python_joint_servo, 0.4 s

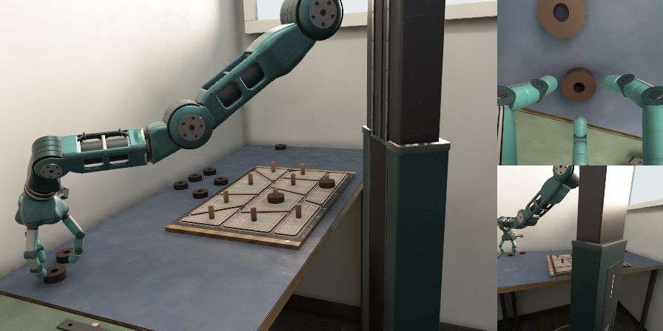R joints -14 49 42 -34 -69 -119, 660 88 862, 0 0 -100, -76 65 0, 63, tips 0 -40 152, 34 20 152, -35 20 153. Torso joints 688. Base. Camera 287 990 1287, -6 -96 -27, -100 8 -6
arm.servo_j([-0.247, 0.855, 0.727, -0.594, -1.197, -2.073])
arm.gripper.move(0.063)
arm.move_thumb(0.000, -0.040, 0.152)
arm.move_index(0.034, 0.020, 0.152)
arm.move_middle(-0.035, 0.020, 0.153)
torso.move(0.688)
base.move(0.000, 0.000, 0.000)

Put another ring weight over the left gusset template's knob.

arm.servo_j([-0.241, 0.860, 0.668, -0.605, -1.148, -2.046])
arm.gripper.move(0.054)
arm.move_thumb(0.000, -0.035, 0.152)
arm.move_index(0.030, 0.018, 0.152)
arm.move_middle(-0.030, 0.017, 0.153)
